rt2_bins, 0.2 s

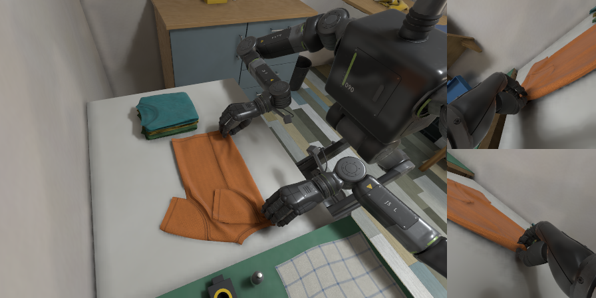R 452 -137 785, 52 0 -86, 86 -1 52, 0, tips 16 43 122, 21 58 125, 4 56 124, -13 53 121, -27 55 109. L 453 166 784, 52 0 -86, -86 1 -52, 0, tips 18 -48 122, 23 -61 127, 3 -55 125, -12 -50 122, -27 -52 109. Base. Camera 714 350 1364, -30 -57 -77, -92 38 7

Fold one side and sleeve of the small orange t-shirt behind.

0 121 128 128 127 132 128 255 128 128 128 128 128 128 128 128 128 128 128 128 128 128 128 121 128 127 128 134 128 255 128 128 128 128 128 128 128 128 128 128 128 128 128 128 128 128 128 128
